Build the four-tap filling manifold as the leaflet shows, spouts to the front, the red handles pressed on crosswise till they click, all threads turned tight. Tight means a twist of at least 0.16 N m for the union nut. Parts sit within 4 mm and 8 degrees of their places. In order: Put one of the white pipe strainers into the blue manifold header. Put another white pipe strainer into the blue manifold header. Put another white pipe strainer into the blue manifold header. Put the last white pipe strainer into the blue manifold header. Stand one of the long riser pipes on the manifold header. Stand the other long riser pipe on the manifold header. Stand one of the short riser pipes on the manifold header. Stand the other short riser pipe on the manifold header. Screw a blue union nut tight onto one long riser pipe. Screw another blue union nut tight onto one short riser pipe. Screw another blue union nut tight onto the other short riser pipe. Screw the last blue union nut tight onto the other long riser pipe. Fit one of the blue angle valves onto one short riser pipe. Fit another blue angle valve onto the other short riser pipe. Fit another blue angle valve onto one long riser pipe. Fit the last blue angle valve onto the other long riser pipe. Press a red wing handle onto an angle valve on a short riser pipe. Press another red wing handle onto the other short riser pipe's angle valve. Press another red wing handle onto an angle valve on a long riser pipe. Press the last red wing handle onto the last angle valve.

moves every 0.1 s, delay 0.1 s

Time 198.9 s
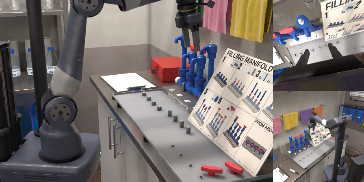C518 R551574575518598506532500405067e459526551

R503522450501497496500
R504523451501496495500
R505523452501496496500
R507524453501496496500
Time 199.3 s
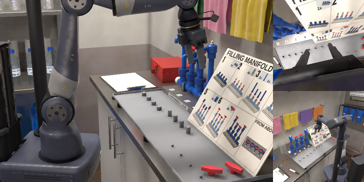C518 R553584554523597509537500407067e455525546

R507524453502496495500
R508525452502496495500
R508525452502495495500
R509525453502495495500
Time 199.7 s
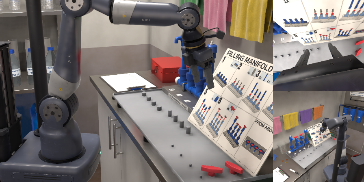C518 R556595533528595514544501410067e458526540

R509525453502496495500
R508525454502496495500
R508524454502495495500
R508524454502495496500
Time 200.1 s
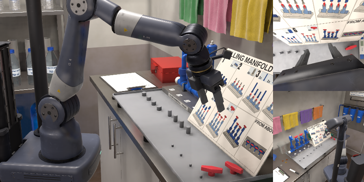C518 R560606513534592520550500413067e465529532

R509524453502496496500
R509524453502496496500
R508524453502496496500
R507523455502497496500
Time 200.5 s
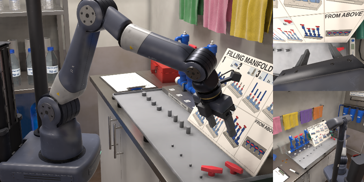C518 R564617492537589526556500417067e475536519

R507522459502498496500
R505519467501498497500
R504516476500498498500
R502509488500499499500
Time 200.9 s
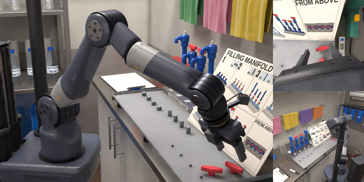C518 R566626477540587529559500419067e481544509

R500502497
hold
hold
hold
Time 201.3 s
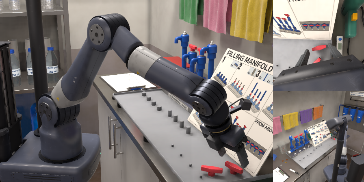C518 R566627476540587529559500419067e481545508

hold
R499500501
R499500502
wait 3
R500499500500500500497
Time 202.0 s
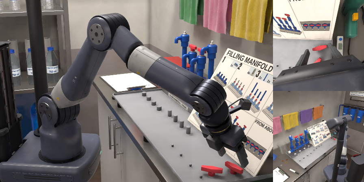C518 R566627477540587529559500419067e481545508

R500499500500500500497
R500505501
R502516502500501500500
R503520502500502500500
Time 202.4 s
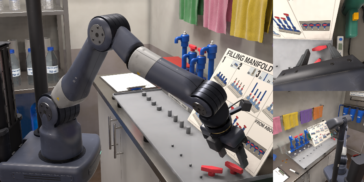C518 R567630477540587529559500419064e482546508

R502516502
R501508501
hold
hold
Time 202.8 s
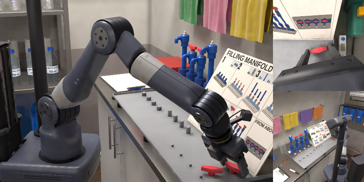C518 R568635477541587529558500418064e484547507

hold
R499499500500500500460
R499499500500500500460
R499500500500500500460
R499500501500500500490
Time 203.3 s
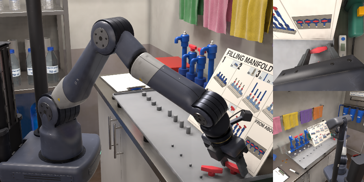C518 R568635477541587529558500418057e484547507

R499495501500500500490
R499487501500500500490
R498479510500501500500
R496475528500502500500
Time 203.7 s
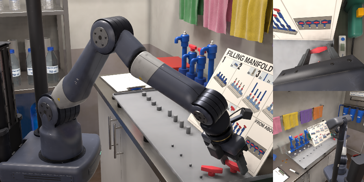C518 R568631478541587528557500418057e482545509

R493474542500503500500
R492475547500503500500
R492476549500503500500
R492477548500504500500
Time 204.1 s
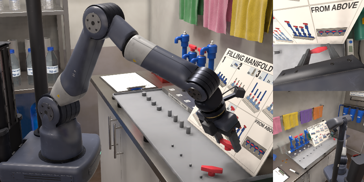C518 R566621496542587526554500416057e474535522

R493477547500504500500
R492476546501504500500
R492476546501504500500
R492476546500504500500
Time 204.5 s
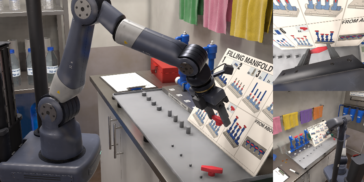C518 R563611516544587524548500412057e463528534

R492476546500504500500
R492475547501504500500
R492475546501504500500
R493474545500504500500
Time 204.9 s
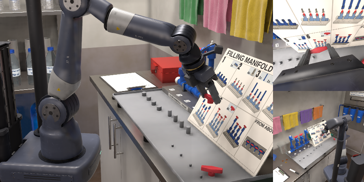C518 R560600537545587521542500409057e453525542

R493474546500504500500
R493474547501504500500
R493475545501504500500
R493475545500504500500
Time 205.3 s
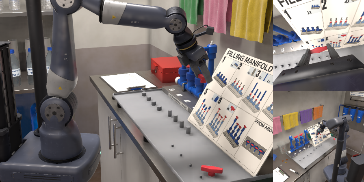C518 R557589557547587518536500407057e446523546

R493475546500503500500
R494475547501503500500
R494476547501502501500
R494477548
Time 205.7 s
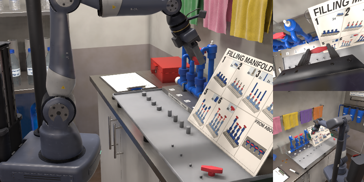C518 R555578577548587515531500405057e446523548

R495478548500500500500
R496478549
R496480549
R497482550501500500500
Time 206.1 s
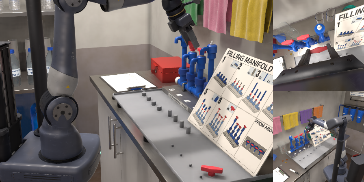C518 R553569599547587514530499405057e451525554

R498484550
R499485550
R499487551
R499490552
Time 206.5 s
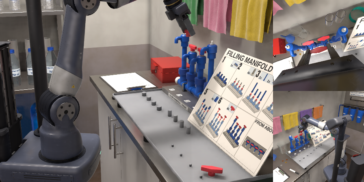C518 R553562621547587514530500405057e460528565

R500493552
R501496549
R501500542
R501504533
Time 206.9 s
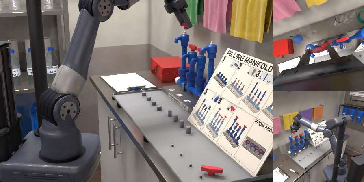C518 R553560643547587514530500405057e469537580

R500504520
R500502508
hold
hold
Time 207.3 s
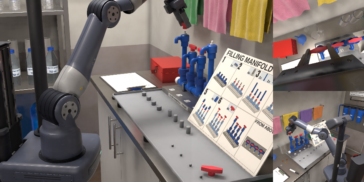C518 R554562651547587515530500405057e472540584

hold
R499499499
R499499498
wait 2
R499499498
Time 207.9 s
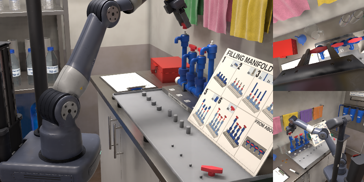C518 R554561650547587515530500405057e472540584

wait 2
R499503499
R499507499500500499500
R500506499
R501505499
